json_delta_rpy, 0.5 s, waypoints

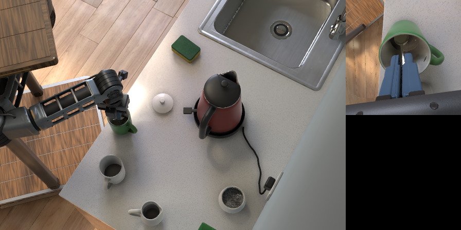R 491 -341 113, -3 -4 -100, 91 -42 -1, 6. Camera 562 -1035 1777, 6 36 -93, 97 -25 -3

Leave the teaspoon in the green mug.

{"arm": {"position": {"x": 0.6, "y": -0.4, "z": -8.7}, "grip": 0.00}}
